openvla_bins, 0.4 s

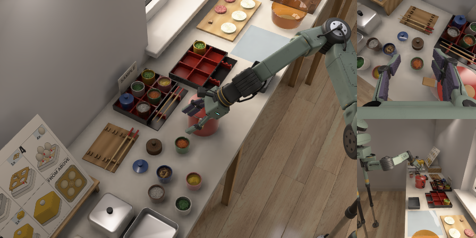R 38 5 1349, -67 46 58, -2 -79 61, 68. Base. Camera 1247, 1 -61 -79

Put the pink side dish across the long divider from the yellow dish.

143 188 90 130 112 108 145 128 128 128
